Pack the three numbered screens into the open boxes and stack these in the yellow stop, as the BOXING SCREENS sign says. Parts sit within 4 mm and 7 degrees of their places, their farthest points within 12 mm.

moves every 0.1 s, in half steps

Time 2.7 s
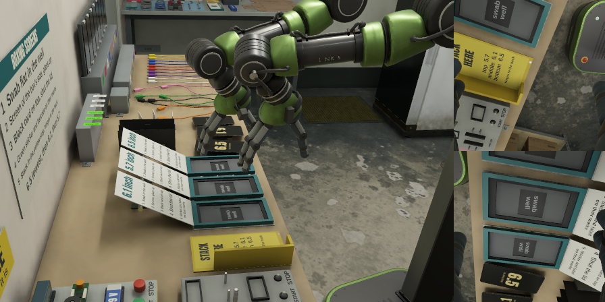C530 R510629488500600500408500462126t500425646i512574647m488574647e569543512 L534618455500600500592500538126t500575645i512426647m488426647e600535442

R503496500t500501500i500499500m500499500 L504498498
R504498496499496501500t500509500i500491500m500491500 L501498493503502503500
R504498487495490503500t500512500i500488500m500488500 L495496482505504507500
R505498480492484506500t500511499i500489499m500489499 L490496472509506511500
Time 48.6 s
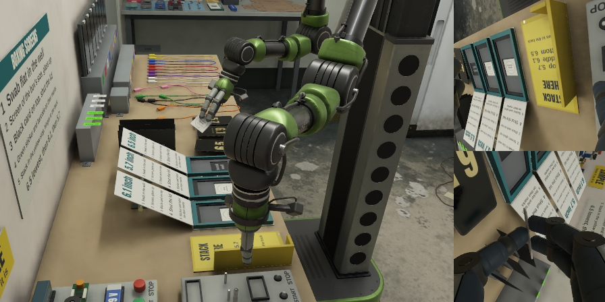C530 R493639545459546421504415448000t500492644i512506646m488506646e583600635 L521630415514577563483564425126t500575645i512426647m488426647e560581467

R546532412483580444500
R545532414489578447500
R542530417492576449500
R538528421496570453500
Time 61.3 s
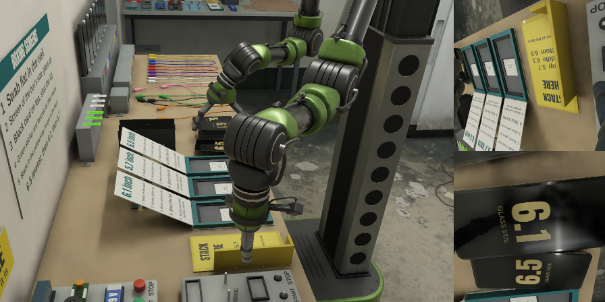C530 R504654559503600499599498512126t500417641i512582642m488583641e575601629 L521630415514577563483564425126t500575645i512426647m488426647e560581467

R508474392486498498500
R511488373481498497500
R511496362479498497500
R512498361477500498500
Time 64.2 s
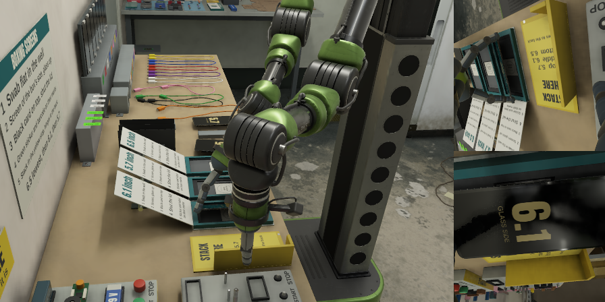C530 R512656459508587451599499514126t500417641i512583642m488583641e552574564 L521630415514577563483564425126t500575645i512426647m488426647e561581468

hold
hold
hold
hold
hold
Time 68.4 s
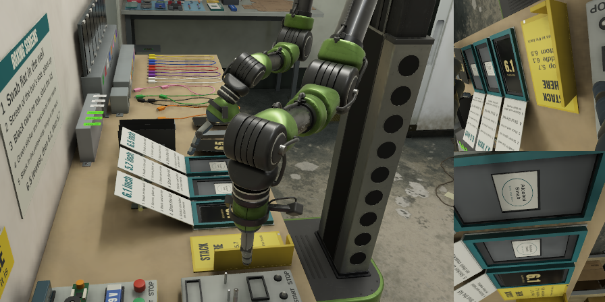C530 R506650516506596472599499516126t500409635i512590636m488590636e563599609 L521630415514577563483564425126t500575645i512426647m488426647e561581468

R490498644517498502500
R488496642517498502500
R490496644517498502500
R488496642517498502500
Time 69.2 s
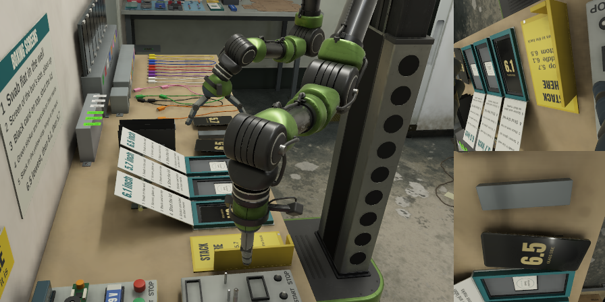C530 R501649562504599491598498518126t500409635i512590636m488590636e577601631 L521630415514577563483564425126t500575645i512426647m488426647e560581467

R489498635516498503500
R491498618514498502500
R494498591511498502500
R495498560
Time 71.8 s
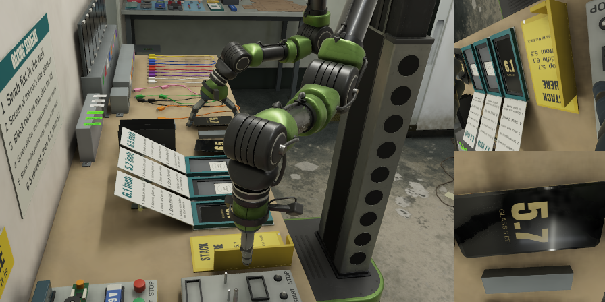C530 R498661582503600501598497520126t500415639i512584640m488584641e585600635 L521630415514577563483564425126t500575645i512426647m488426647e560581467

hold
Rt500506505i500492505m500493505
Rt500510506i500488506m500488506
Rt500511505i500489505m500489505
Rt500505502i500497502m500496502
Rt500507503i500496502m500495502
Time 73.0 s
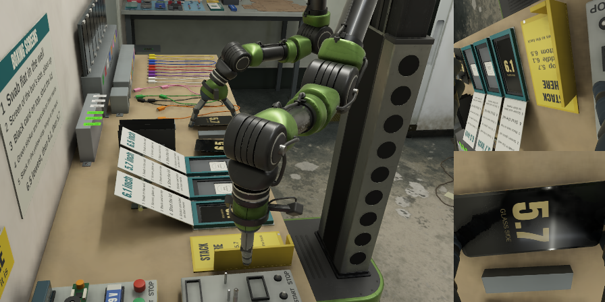C530 R498661582503600501598497520126t500422644i512577645m488577645e585600635 L521630415514577563483564425126t500575645i512426647m488426647e560581467

hold
R501498501
R501494501
R501488501
R501478501
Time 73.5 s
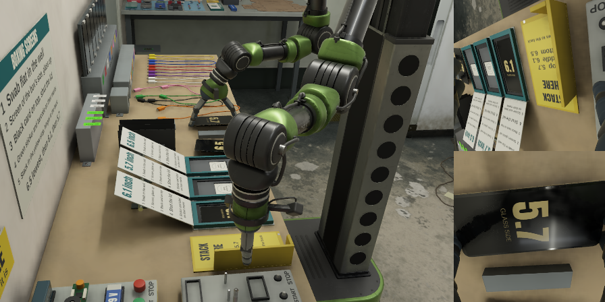C530 R498660582503600501598497520126t500422644i512577645m488577645e585600635 L521630415514577563483564425126t500575645i512426647m488426647e560581467

R503464497
R504454487
R505452461497500500500
R508460432490500499500
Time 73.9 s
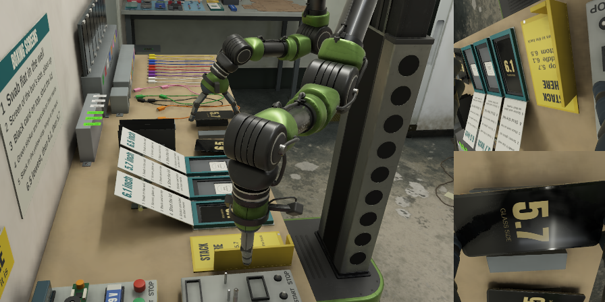C530 R499653579503600500598498520126t500422644i512577645m488577645e584600635 L521630415514577563483564425126t500575645i512426647m488426647e560581467

R510472402484502497500
R512484379479502497500
R514494368476502497500
R515498363474502496500
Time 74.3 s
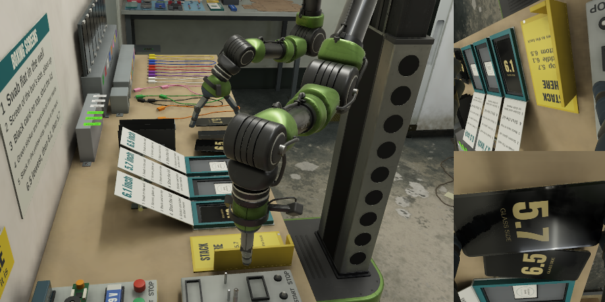C530 R501651559504599489598498519126t500422644i512577645m488577645e578601631 L521630415514577563483564425126t500575645i512426647m488426647e560581467

R514498362473502494500
R514498362473502494500
R515498363471502496500
R516498362471502496500
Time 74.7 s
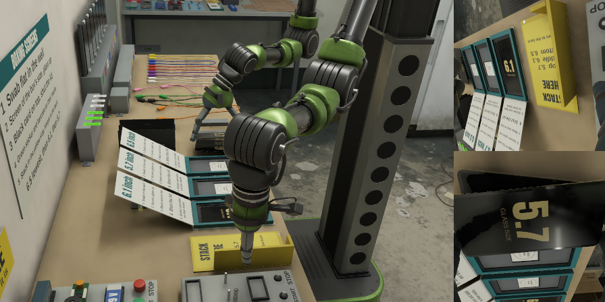C530 R503651537507597475598498518126t500422644i512577645m488577645e571601623 L521630415514577563483564425126t500575645i512426647m488426647e561581467

R516498362471502496500
R515498360471502496500
R514500362471502496500
R514500362471502496500
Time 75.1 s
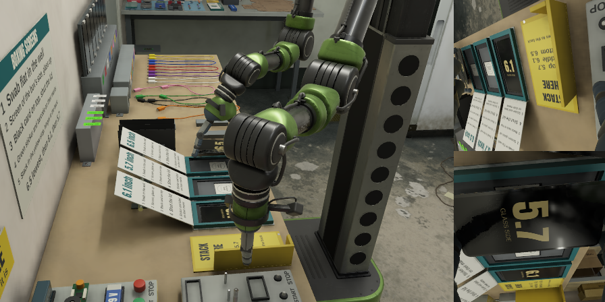C530 R506651514509592461598498517126t500422644i512577645m488577645e565600614 L521630415514577563483564425126t500575645i512426647m488426647e561581468

R514498365473502497500
R514498370474502496500
R512498387479502497500
R509498414483502498500
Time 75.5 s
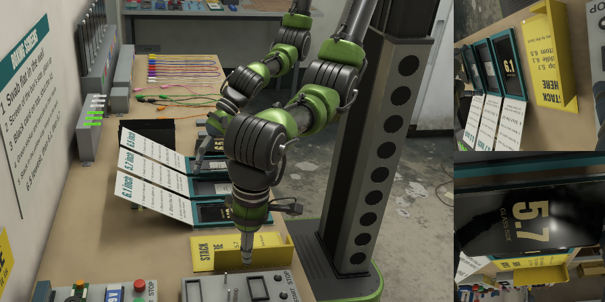C530 R508651493511586449599498517126t500422644i512577645m488577645e560597602 L521630415514577563483564425126t500575645i512426647m488426647e561581468

R506498446487502499500
R506498473
hold
Ri500494503m500495502
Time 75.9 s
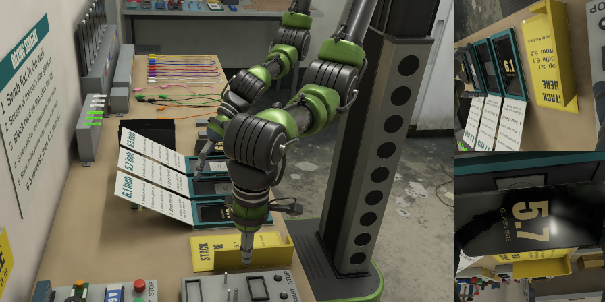C530 R509651488510583446599498516126t500422644i512577645m488577645e559595598 L521630415514577563483564425126t500575645i512426647m488426647e561581468

hold
hold
R499504501
R497512503503500500500
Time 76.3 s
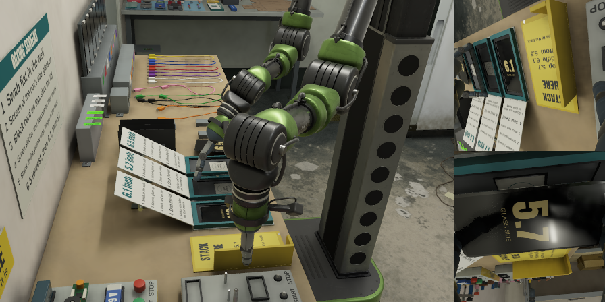C530 R509652488510583446599498516126t500422644i512577645m488577645e559595598 L521630415514577563483564425126t500575645i512426647m488426647e561581468

R496520502
R495526503504498501500
R497524503
R499516504
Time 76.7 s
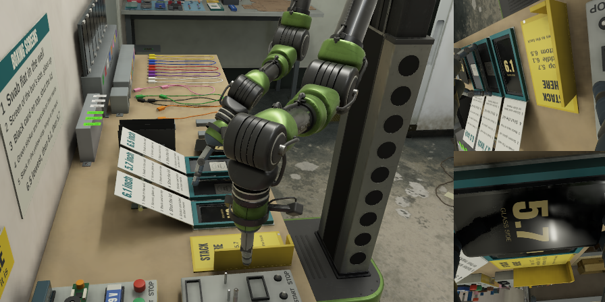C530 R508656488511584447599498517126t500422644i512577645m488577645e558595597 L521630415514577563483564425126t500575645i512426647m488426647e561581468

R500508503
hold
hold
hold
Rt500503502i500497501m500498501 Lt500491500i500509500m500509500
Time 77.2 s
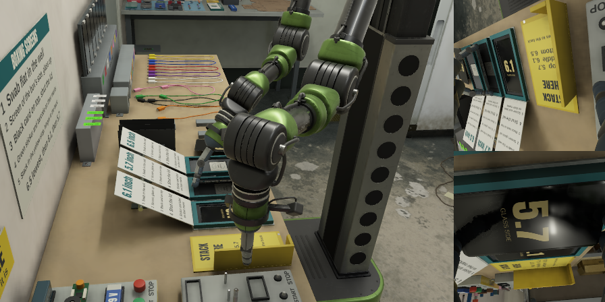C530 R508657488511584448599498517126t500422644i512577645m488577645e558595597 L521630415514577563483564425126t500575645i512426647m488426647e561581468

Rt500499500i500499500m500500501 Lt500488500i500512500m500512500
Rt500499499i500502499m500502499 Lt500489500i500511500m500511500
Rt500498498i500503498m500502498 Lt500489500i500511500m500511500
Rt500496497i500505497m500504496 Lt500489500i500511500m500511500
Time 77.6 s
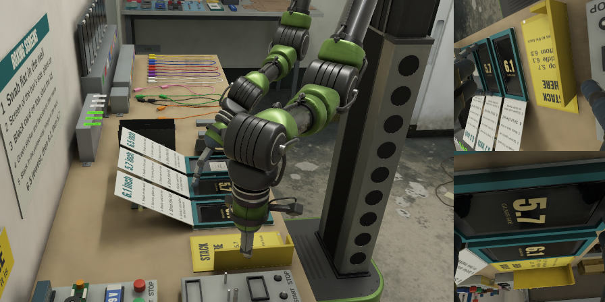C530 R508657488511584448599498517126t500421643i512579644m488578645e558595597 L521630415514577563483564425104t500561646i512440647m488440647e561581468

Rt500494497i500507496m500507495 Lt500490500i500510500m500510500
Rt500495497 Lt500493500i500505500m500505500
Ri500503498m500503498 Lt500499500
Lt500494500i500505500m500505500
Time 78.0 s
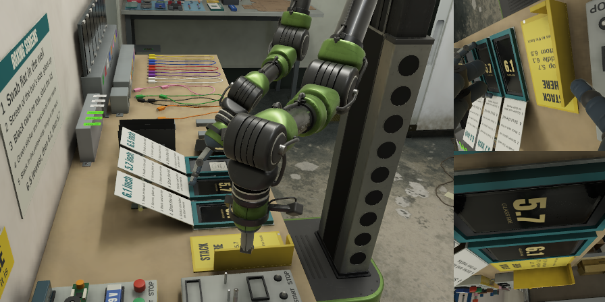C530 R508657488511584448599498517126t500415639i512585641m488585640e558595597 L521630415514577563483564425085t500552646i512449647m488449647e561581468

Lt500483499i500513500m500513500
Lt500496500i500503500m500503500
Lt500506500i500496500m500496500
hold
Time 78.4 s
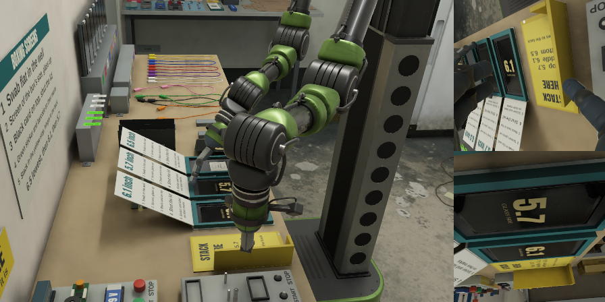C530 R508657488511584448599498517126t500414639i512585640m488585640e558595597 L521630415514577563483564425074t500545646i512454647m488454647e561581468

Ri500499500
hold
hold
L502498510
L500500524497500503500
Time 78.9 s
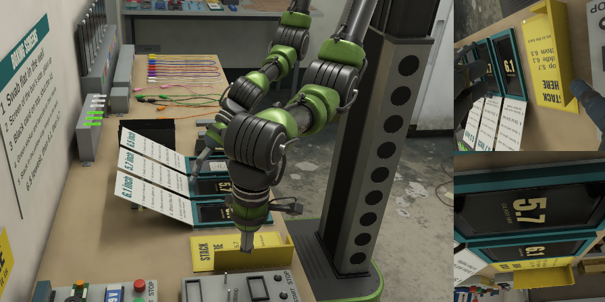C530 R508657488511584448599498517126t500414639i512584640m488585640e558595597 L521630415514577563483564425083t500551646i512450647m488450647e561581468

L498504550496498504500
L495510581492498509500
R503494503 L495514611491498510500
R503490503 L492516632488496513500
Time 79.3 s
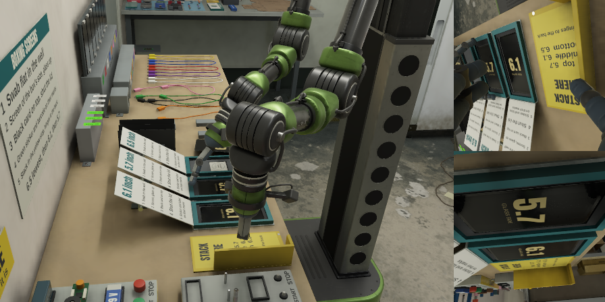C530 R508656488511584448599498517126t500414639i512584640m488585640e558595597 L520632427510580559481560422083t500551646i512450647m488450647e564588477

R502480507499502499500 L492516641488496513500
R501468511500502497500 L491518645487496515500
R500462530500506492500 L491518645488496516500
R499464558498514485500 L491518645488496516500
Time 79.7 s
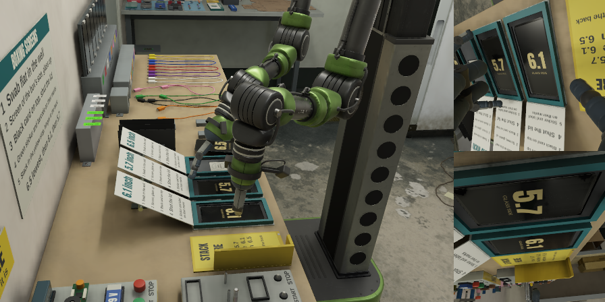C530 R508653489511584447599497516126t500414639i512584640m488585640e559595598 L518635447503584553478553418083t500551646i512450647m488450647e573597497

R499472591496522475500 L493518646489496515500
R498478616494528468500 L493518646488496513500
R499482630494530462500 L493518646488496513500
R499486636495530461500 L491520645488496516500
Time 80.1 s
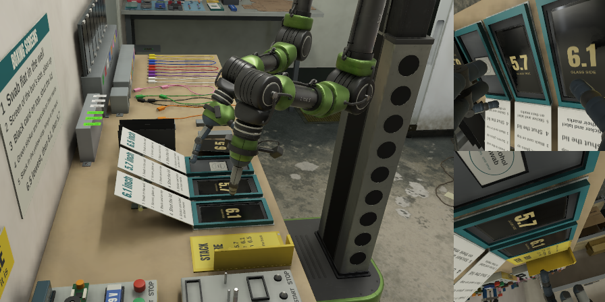C530 R507648508518580443598479500126t500414639i512584640m488585640e562599610 L515638473495589546476544413083t500551646i512450647m488450647e585601514

R499486636495530461500 L492520643488496516500
R499486636495532461500 L492520643488496516500
R499486636495532461500 L492518643489498515500
R499488636494532462500 L491518645489498515500
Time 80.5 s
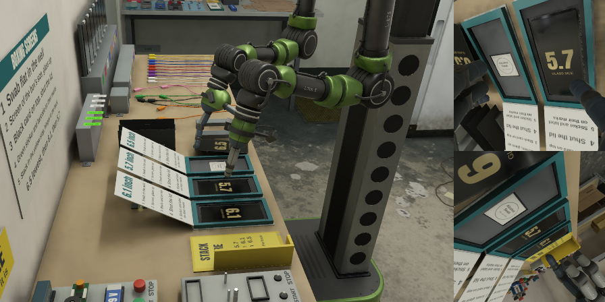C530 R506647527523575438591460487126t500414639i512584640m488585640e569601622 L513641492488591540475536410083t500551646i512450647m488450647e601600523

R499488636494532462500 L491520645488496516500
R499488636495532461500 L492520643488496516500
R499486636495532461500 L492520643488496516500
R499486636495532461500 L492520643488496516500
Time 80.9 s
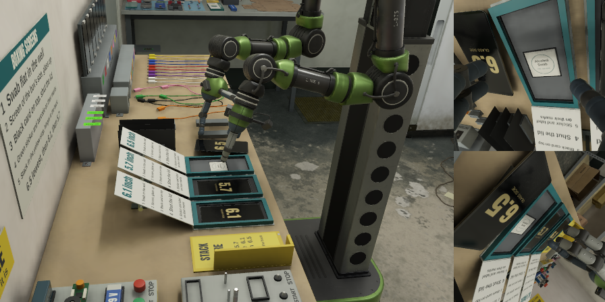C530 R505644551527566430574439471126t500414639i512584640m488585640e576601629 L510645518479592532474526407083t500551646i512450647m488450647e612598519

R499488636495532461500 L492520641489496515500
R499488636495530461500 L493520636489496515500
R499488636495530461500 L492516619491498513500
R499488636494530462500 L495512592493498510500
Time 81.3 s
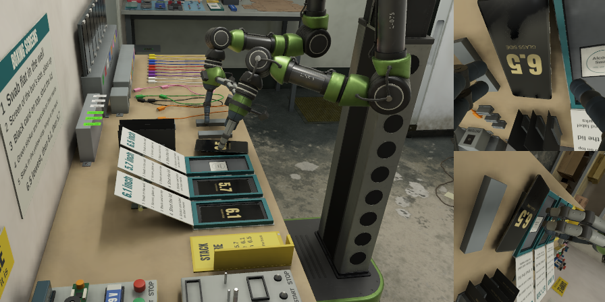C530 R505642573528558423554424462126t500414639i512584640m488585640e582600629 L508648538471592525474518405083t500551646i512450647m488450647e610598511

R502488636495532461500 L496508561
R502488636495532461500 L499504531
R500488635496532462500
R499488630495530463500 L502500504500500500500
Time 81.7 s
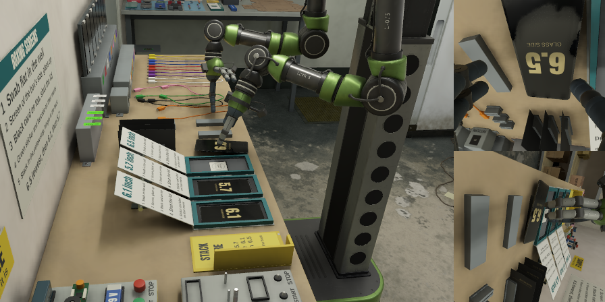C530 R504640594525550417529414457126t500414639i512584640m488585640e582601626 L508649544469592524475517405083t500551646i512450647m488450647e607599510

R499490612497526468500
R501492586497518473500
R500494557499512483500
R502498531
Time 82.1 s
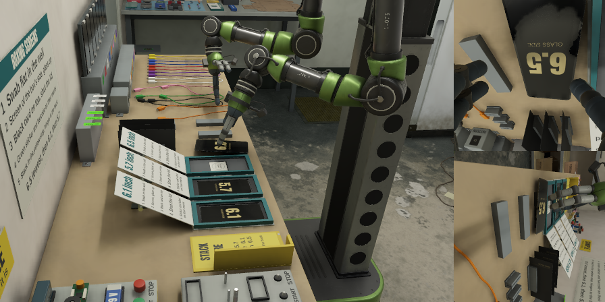C530 R503639607522545414512411457126t500414639i512584640m488585640e577601626 L508649544470592524475517405083t500551646i512450647m488450647e607599510

hold
hold
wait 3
L501498499
R501498499 L500500497
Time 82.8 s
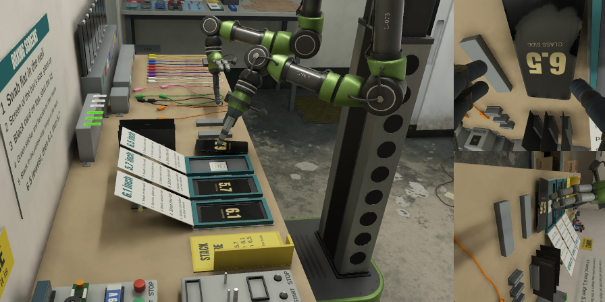C530 R503639608522545414511411456126t500414639i512584640m488585640e576601626 L508649544470592524475517405083t500551646i512450647m488450647e607599510

hold
hold
hold
R501500499 L501502499497498497500
L497506500495496493500
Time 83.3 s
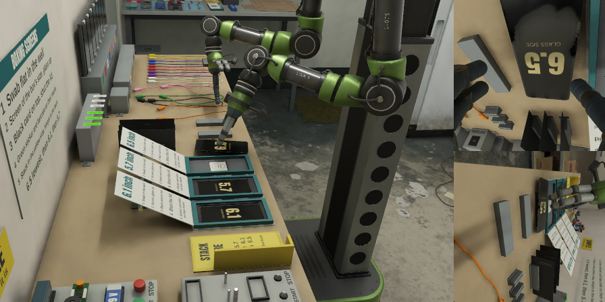C530 R503639608522545414511411456126t500414639i512584640m488585640e576601626 L507650543470592524475516405083t500551646i512450647m488450647e607599510

L490516499489490488500
L483526498485484481500
L480534498482480476500
L480536498480480474500
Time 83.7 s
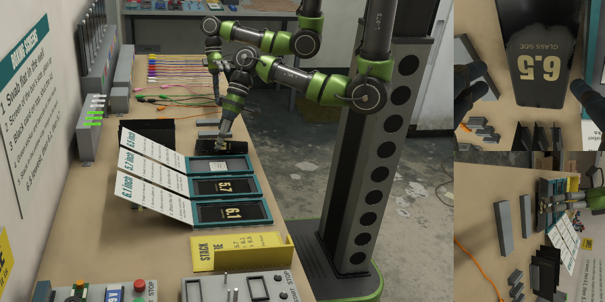C530 R503639608522545414511411456126t500414639i512584640m488585640e576601626 L505654543478597514485511402083t500551646i512450647m488450647e599600514

L483536501480482477500
L489532501482486478500
L494526500486490485500
L497518500491494489500
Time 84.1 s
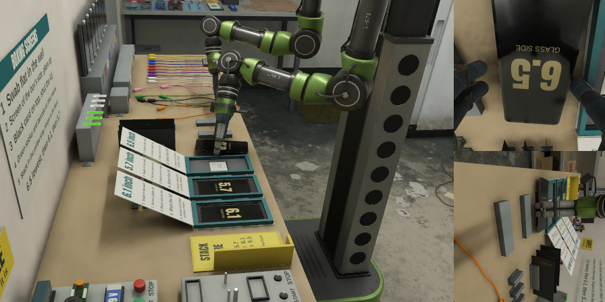C530 R503639608522545414511411456126t500414639i512584640m488585640e576601626 L503659543488599505492504400083t500551646i512450647m488450647e588601519

hold
hold
L501502499
L501500499
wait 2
Lt500493500i500507500m500507500
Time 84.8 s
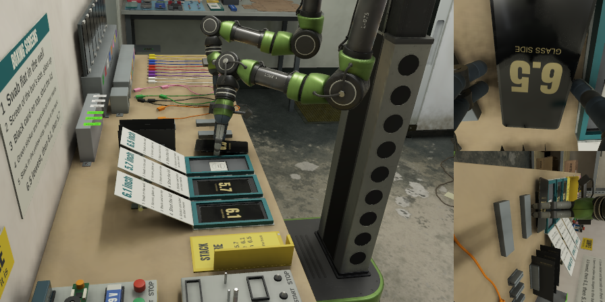C530 R503639608522545414511411456126t500414639i512584640m488585640e576601626 L503660543490599503494502400083t500551646i512450647m488450647e586601520

Lt500489500i500511500m500511500
Lt500489500i500511500m500511500
Lt500498500i500502500m500502500
Lt500496499i500503499m500502499
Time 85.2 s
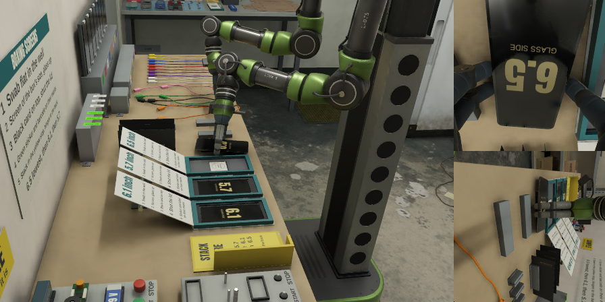C530 R503639608522545414511411456126t500414639i512584640m488585640e576601626 L503660543490599503494502400069t500544646i512458647m488458647e586601520

Lt500492499i500505499m500505499
hold
Lt500490499i500508500m500508500
hold
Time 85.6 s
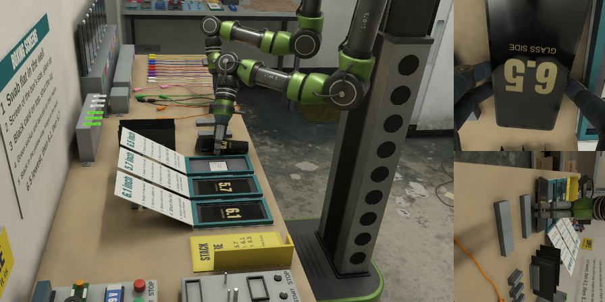C530 R503639608522545414511411456126t500414639i512584640m488585640e576601626 L503660543490599503494502400067t500542645i512458647m488458647e586601520

hold
Li500508499
hold
hold
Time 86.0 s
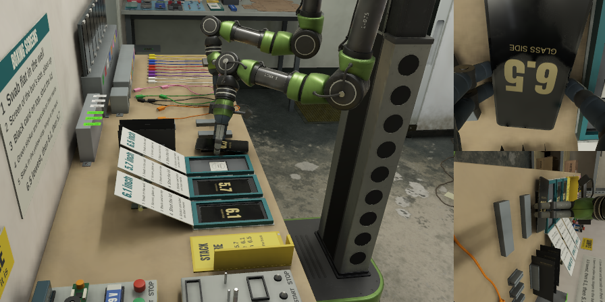C530 R503639608522545414511411456126t500414639i512584640m488585640e576601626 L503660543490599503494502400067t500542645i512458647m488458647e586601520

hold
L503494500501502501500
L504486498505502507500
L505474497509504511500
L507462493512506513500
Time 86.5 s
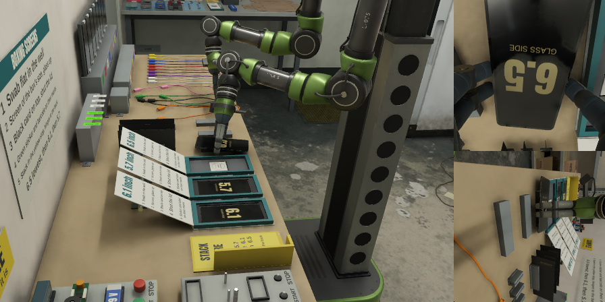C530 R503639608522545414511411456126t500414639i512584640m488585640e576601626 L503659543488599505493504400067t500542645i512458647m488458647e588601519

L506450487512508516500
L504440477512506516500
L499448465508496518500
L494466449500482518500
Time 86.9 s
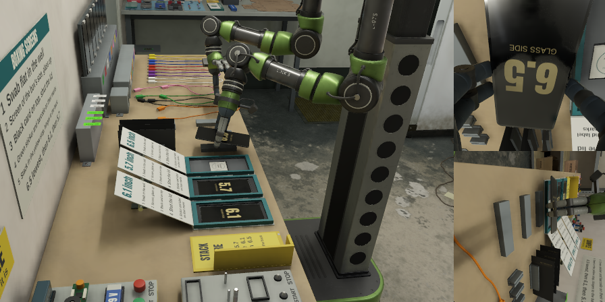C530 R503639608522545414511411456126t500414639i512584640m488585640e576601626 L503650540479597511489509401067t500542645i512458647m488458647e595601516

L491488441492470517500
L488502436488464516500
L490508440488466513500
L492508452489472512500
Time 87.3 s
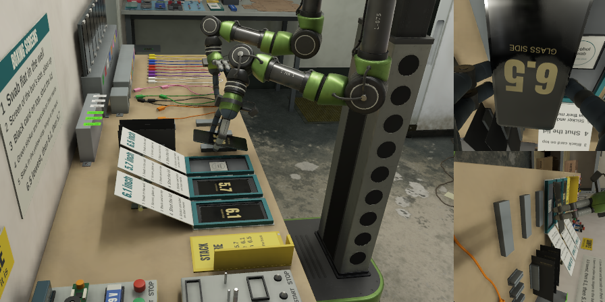C530 R503639608522545414511411456126t500414639i512584640m488585640e576601626 L501649532470595504503505400067t500542645i512458647m488458647e597601515

R503498500 L495504469493480507500
L499502483
hold
hold
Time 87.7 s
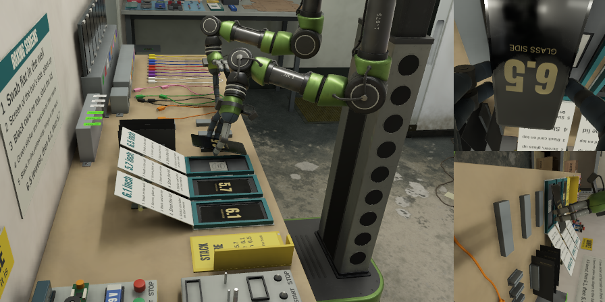C530 R503639608522545414511411456126t500414639i512584640m488585640e576601626 L500650526467594497514502401067t500542645i512458647m488458647e597601515

L501498499499500501500
hold
hold
L504500493
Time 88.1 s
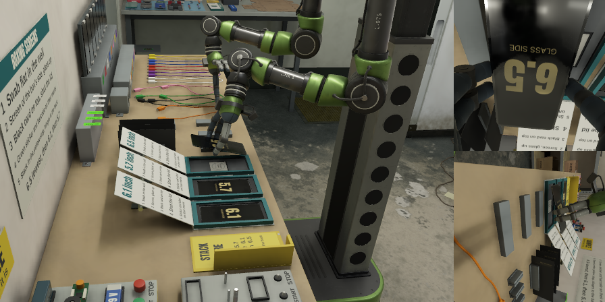C530 R503639608522545414511411456126t500414639i512584640m488585640e576601626 L500650526466594496514501401067t500542645i512458647m488458647e598601515

L505502483
L507506466501502499500
L506510452503502500500
L507514450
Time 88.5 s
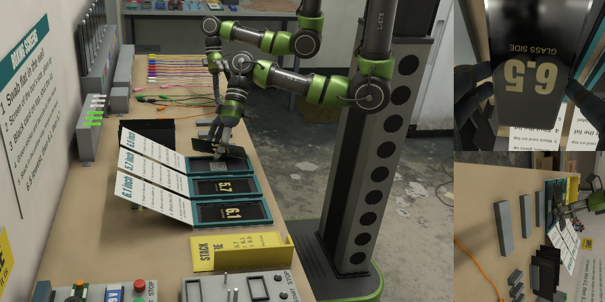C530 R503639608522545414511411456126t500414639i512584640m488585640e576601626 L501651522467594497513502401067t500542645i512458647m488458647e600600515

L506520457501502501500
L506524473
L504528487
L503524497
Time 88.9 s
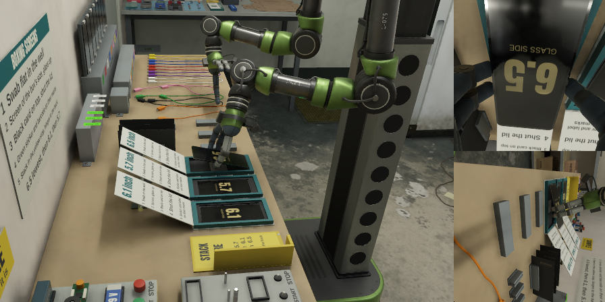C530 R503639608522545414511411456126t500414639i512584640m488585640e576601626 L502655516466594498513503401067t500542645i512458647m488458647e602600515

L503518500
hold
hold
hold
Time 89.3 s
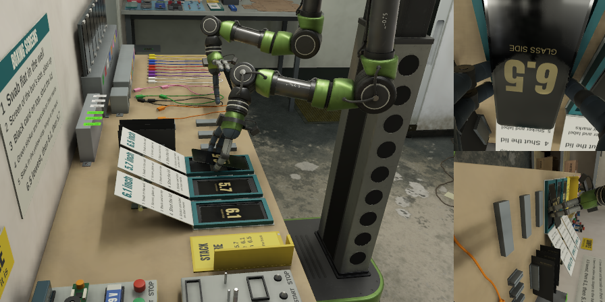C530 R503639608522545414511411456126t500414639i512584640m488585640e576601626 L502657516466594498513503401067t500542645i512458646m488458647e602600515

L501502499t500493500i500506500m500506500
Lt500498500i500502500m500502500
Lt500501500i500499500m500499500
Lt500502500i500498500m500498500
Lt500503500i500496500m500496500
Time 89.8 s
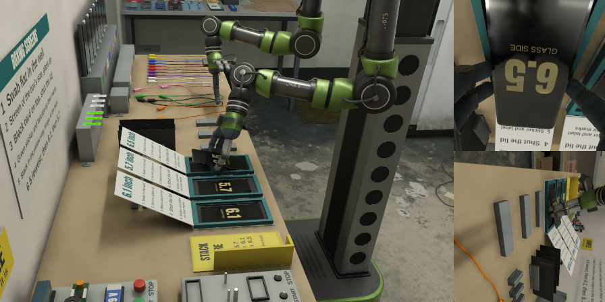C530 R503639608522545414511411456126t500414639i512584640m488585640e576601626 L502657516466594499513503401070t500545645i512458646m488457647e602600515

Lt500504500i500495500m500495500
Lt500504500i500494501m500497500
Lt500502500i500494501m500498500
hold
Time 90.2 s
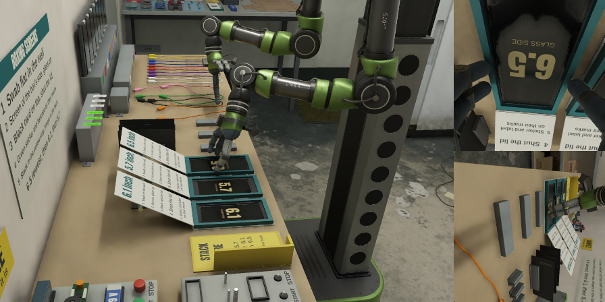C530 R503639608522545414511411456126t500414639i512584640m488585640e576601626 L502657516466594498513503401078t500548645i512452647m488453647e602600515

Li500499500
Li500501500
hold
L503496500
L503488500
L503480500
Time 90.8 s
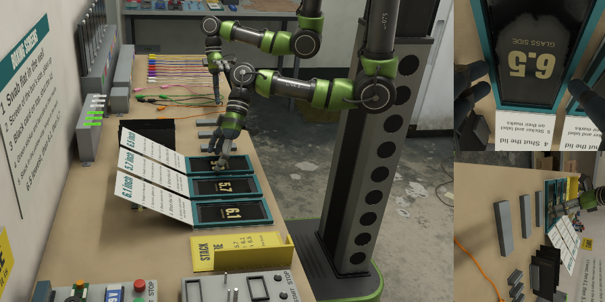C530 R503639608522545414511411456126t500414639i512584640m488585640e576601626 L502657516466594498513503401079t500548645i512452647m488453647e602600515

L501472501
L501472501
L500478500
hold
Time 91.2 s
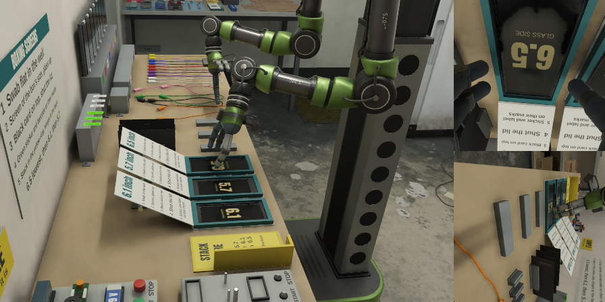C530 R503639608522545414511411456126t500414639i512584640m488585640e576601626 L502653516466594498513503401079t500548645i512452647m488453647e602600515

L501494499
hold
hold
hold
L496494504500500497500t500492500i500508500m500508500
